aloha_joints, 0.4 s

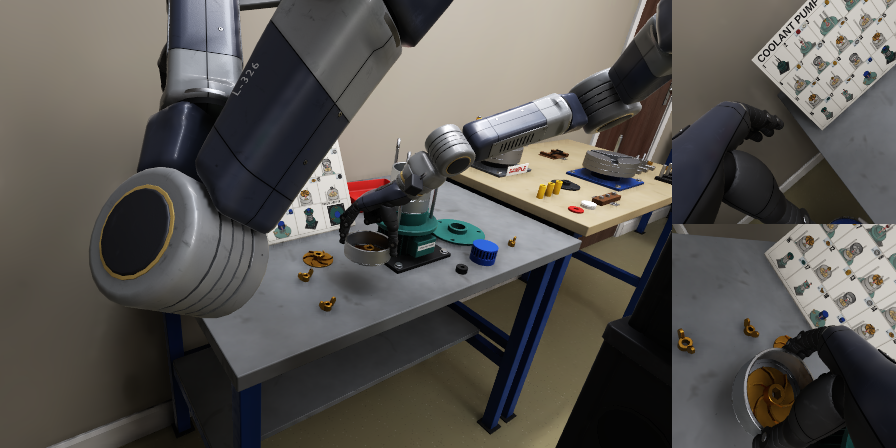R joints 28 53 -115 90 18 -43 55, 413 27 96, 0 1 -100, 76 65 0, 87, tips 14 -2 125, 24 99 125, 6 100 126, -10 43 56, -22 42 51. L joints 92 41 -67 127 47 -94 8, 383 330 336, 0 0 -100, -100 0 0, 96, tips 15 12 123, 21 -106 124, 4 -106 125, -13 -107 122, -28 -104 102. Torso joints 709. Base. Camera -222 424 491, 80 -40 -43, -41 -91 8
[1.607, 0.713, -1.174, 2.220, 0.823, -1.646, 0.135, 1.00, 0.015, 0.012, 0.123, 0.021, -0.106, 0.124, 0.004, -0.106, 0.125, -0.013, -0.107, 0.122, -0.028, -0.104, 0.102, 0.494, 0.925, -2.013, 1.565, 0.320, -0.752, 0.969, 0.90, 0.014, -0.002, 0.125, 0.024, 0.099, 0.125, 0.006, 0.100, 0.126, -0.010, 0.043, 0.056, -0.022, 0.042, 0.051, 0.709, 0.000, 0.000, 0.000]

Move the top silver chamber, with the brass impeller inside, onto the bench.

[1.609, 0.711, -1.176, 2.220, 0.822, -1.646, 0.133, 1.00, 0.015, 0.012, 0.123, 0.021, -0.106, 0.124, 0.004, -0.106, 0.125, -0.013, -0.107, 0.122, -0.028, -0.104, 0.102, 0.468, 0.790, -2.029, 1.357, 0.195, -0.618, 0.994, 0.75, 0.017, 0.056, 0.117, 0.021, 0.062, 0.125, 0.006, 0.067, 0.122, -0.011, 0.044, 0.055, -0.022, 0.042, 0.051, 0.709, 0.000, 0.000, 0.000]
